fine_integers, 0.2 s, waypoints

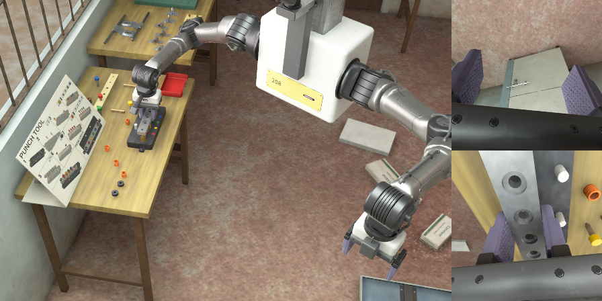R 258 -498 79, 0 -1 -100, 49 -87 1, 33. L 577 512 436, 0 0 -100, 0 100 0, 94. Base. Camera 1327 685 1428, -57 -44 -70, -62 78 2
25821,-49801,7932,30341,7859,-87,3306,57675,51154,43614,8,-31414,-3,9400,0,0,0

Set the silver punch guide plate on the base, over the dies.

25864,-49938,7730,30333,7853,-78,1,57714,51101,43613,8,-31418,6,9400,-7,1,2
